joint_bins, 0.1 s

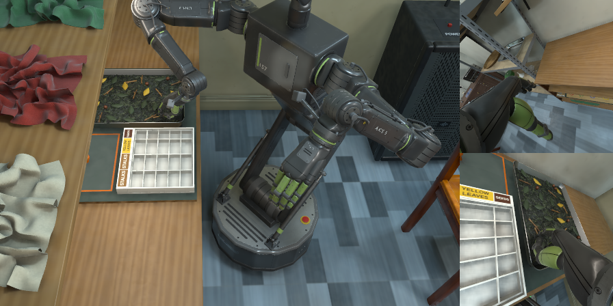R joints 96 43 -120 130 -110 96 -10, 337 -225 52, -2 14 -99, 17 -98 -14, 0, tips 32 78 95, 28 109 121, 6 40 64, -9 38 58, -22 38 54. L joints 111 71 -73 101 85 -93 29, 462 375 385, 0 0 -100, -100 0 0, 96, tips 15 12 123, 21 -106 124, 4 -106 125, -13 -107 122, -28 -104 102. Torso joints 443. Base. Camera 1018 697 1231, -47 -44 -77, -72 69 5

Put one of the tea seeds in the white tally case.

129 129 128 129 128 128 127 0 128 128 128 128 128 128 128 128 128 128 128 128 128 128 128 128 128 128 128 128 128 128 255 128 128 128 128 128 128 128 128 128 128 128 128 128 128 128 128 128 128 128
